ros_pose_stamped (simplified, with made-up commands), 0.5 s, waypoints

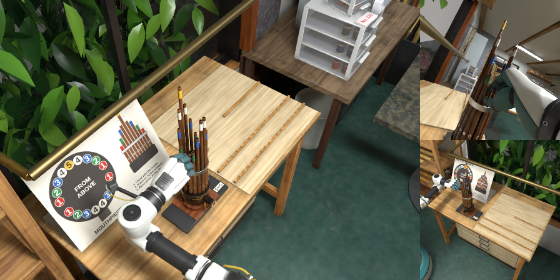R 456 -602 255, -7 -82 -57, -29 -53 80, 4, tips 15 34 124, 15 62 126, 6 43 72, -10 40 64, -21 39 58. Base. Camera 139 -11 1136, 24 -60 -76, -93 -37 0
pose: {position: {x: 0.4563, y: -0.6022, z: 0.2549}, orientation: {x: 0.874, y: -0.149, z: 0.036, w: 0.461}}
gripper: {position: 0.0036}
thumb: {thumb_x: 0.0153, thumb_y: 0.0341, thumb_z: 0.1241}
index: {index_x: 0.0152, index_y: 0.0620, index_z: 0.1258}
middle: {middle_x: 0.0062, middle_y: 0.0434, middle_z: 0.0719}
ring: {ring_x: -0.0098, ring_y: 0.0403, ring_z: 0.0636}
little: {little_x: -0.0209, little_y: 0.0392, little_z: 0.0576}
base: {forward: 0.0000, left: 0.0000, turn_left: 0.000}

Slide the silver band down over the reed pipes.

pose: {position: {x: 0.4564, y: -0.6021, z: 0.2554}, orientation: {x: 0.876, y: -0.138, z: 0.042, w: 0.461}}
gripper: {position: 0.0000}
thumb: {thumb_x: 0.0147, thumb_y: 0.0348, thumb_z: 0.1238}
index: {index_x: 0.0153, index_y: 0.0580, index_z: 0.1248}
middle: {middle_x: 0.0061, middle_y: 0.0432, middle_z: 0.0725}
ring: {ring_x: -0.0099, ring_y: 0.0404, ring_z: 0.0642}
little: {little_x: -0.0211, little_y: 0.0392, little_z: 0.0582}
base: {forward: 0.0001, left: 0.0001, turn_left: 0.000}
